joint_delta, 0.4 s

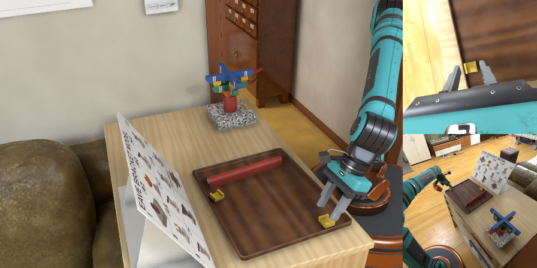R joints -47 1 106 -22 57 -124, 561 437 60, 42 0 -91, 1 -100 0, 44. Camera 1067 1052 764, -24 -82 -53, -95 32 -6

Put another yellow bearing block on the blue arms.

R500506522493475512500
